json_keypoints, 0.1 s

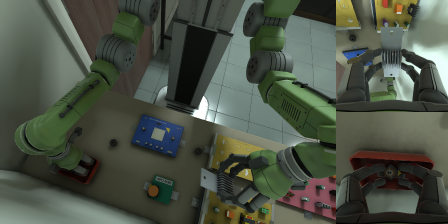R 633 -278 12, 17 -3 -99, -2 100 -3, 24, tips 19 -20 130, 18 19 131, -18 21 131, -18 -22 131. L 563 181 204, 34 -41 -85, 94 8 34, 38, tips 18 26 146, 18 -28 146, -18 -28 146, -18 26 146. Base. Camera 625 22 658, -41 -8 -91, -30 95 5
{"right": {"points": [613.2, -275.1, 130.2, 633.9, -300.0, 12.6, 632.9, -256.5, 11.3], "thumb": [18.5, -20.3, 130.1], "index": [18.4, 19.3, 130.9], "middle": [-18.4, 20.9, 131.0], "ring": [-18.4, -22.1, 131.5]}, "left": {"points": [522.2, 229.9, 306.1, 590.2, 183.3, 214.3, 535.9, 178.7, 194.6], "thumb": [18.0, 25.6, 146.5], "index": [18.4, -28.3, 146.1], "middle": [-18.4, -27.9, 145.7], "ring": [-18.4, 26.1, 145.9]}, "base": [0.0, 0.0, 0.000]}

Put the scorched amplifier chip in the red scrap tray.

{"right": {"points": [613.7, -274.9, 143.6, 634.7, -300.4, 26.0, 633.1, -254.8, 24.7], "thumb": [18.6, -19.9, 130.1], "index": [18.4, 20.4, 130.8], "middle": [-18.4, 21.3, 130.9], "ring": [-18.4, -21.3, 131.4]}, "left": {"points": [522.2, 230.1, 306.3, 583.2, 182.8, 211.9, 542.7, 179.3, 197.4], "thumb": [18.0, -0.7, 136.2], "index": [18.4, 7.7, 132.1], "middle": [-18.4, 7.9, 129.9], "ring": [-18.4, -7.1, 132.8]}, "base": [-0.1, 0.0, 0.000]}
